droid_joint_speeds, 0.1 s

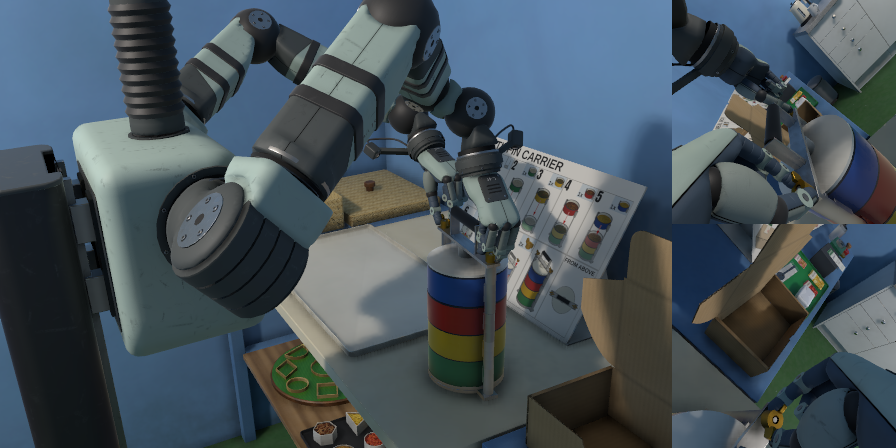R joints 132 -14 41 80 70 -50 80, 488 -57 248, 3 24 -97, -12 -96 -24, 1, tips 0 29 102, 14 49 105, 5 37 61, -8 34 54. L joints 126 31 30 93 -12 -43 -82, 509 93 248, -3 -24 -97, -6 97 -24, 3, tips 21 -29 104, 13 -51 105, 6 -38 52, -8 -36 47. Torso joints 776. Base. Camera -81 -778 654, 38 85 -36, 90 -43 -6

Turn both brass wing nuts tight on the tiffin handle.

[0.33, 0.34, 0.35, 0.97, -0.44, 0.99, -0.21, 1.00, 0.000, 0.000, 0.000, 0.000, 0.000, 0.000, 0.000, 0.000, 0.000, 0.000, 0.000, 0.000, 0.16, 0.16, 0.00, 0.38, 0.21, 0.59, 0.44, 1.00, 0.000, 0.000, 0.000, 0.000, 0.000, 0.000, 0.000, 0.000, 0.000, 0.000, 0.000, 0.000, 0.001, 0.000, 0.000, 0.00]
